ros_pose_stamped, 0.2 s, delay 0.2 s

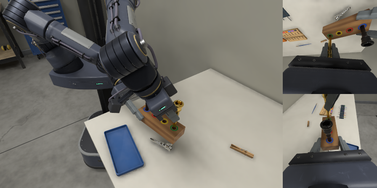R 516 324 152, 60 62 -51, 74 -68 4, 56. L 591 396 210, -17 47 -86, -95 -30 2, 12. Camera 923 344 544, -78 -7 -62, -5 100 -5
right_pose: {position: {x: 0.5163, y: 0.3240, z: 0.1517}, orientation: {x: -0.792, y: -0.358, z: -0.459, w: 0.184}}
right_gripper: {position: 0.0557}
left_pose: {position: {x: 0.5912, y: 0.3957, z: 0.2098}, orientation: {x: -0.777, y: 0.573, z: 0.216, w: 0.146}}
left_gripper: {position: 0.0119}

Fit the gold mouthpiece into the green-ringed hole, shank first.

right_pose: {position: {x: 0.5163, y: 0.3238, z: 0.1525}, orientation: {x: -0.791, y: -0.357, z: -0.461, w: 0.185}}
right_gripper: {position: 0.0450}
left_pose: {position: {x: 0.5912, y: 0.3945, z: 0.1979}, orientation: {x: -0.777, y: 0.573, z: 0.216, w: 0.147}}
left_gripper: {position: 0.0000}
